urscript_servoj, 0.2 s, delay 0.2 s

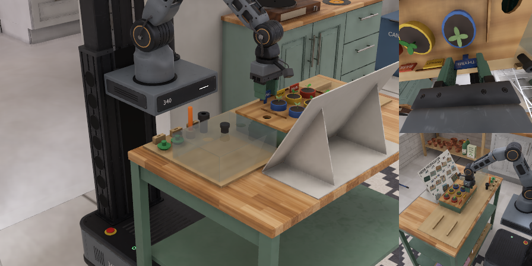R joints -11 27 103 -2 50 12, 507 59 114, 0 0 -100, 0 -100 0, 43. Torso joints 502. Camera 1665 -1309 833, -66 62 -43, 69 73 -1
servoj([-0.1858, 0.4761, 1.7985, -0.0316, 0.8750, 0.2057])
rq_move(138)
set_torso([0.502])

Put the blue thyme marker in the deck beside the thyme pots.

servoj([-0.1844, 0.4991, 1.8060, -0.0326, 0.8445, 0.2057])
rq_move(165)
